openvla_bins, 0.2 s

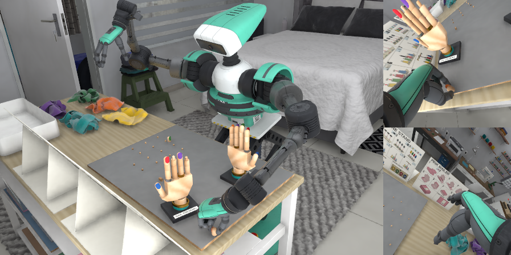R -315 -270 1325, 5 90 44, -72 34 -60, 96, tips 15 -12 123, 21 106 124, 4 106 125, -13 107 122, -28 104 102. L 63 293 943, 1 89 46, 86 23 -46, 4, tips 15 -31 124, 16 -57 126, 6 -43 71, -10 -40 63, -21 -39 57. Base. Camera 1512, -6 -90 -44

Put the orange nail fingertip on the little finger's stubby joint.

128 128 128 128 128 128 255 128 128 128 128 128 128 128 128 128 128 128 128 128 128 128 128 128 128 128 128 128 0 127 132 129 127 124 130 128 128 127 128 128 126 128 128 127 128 128 128
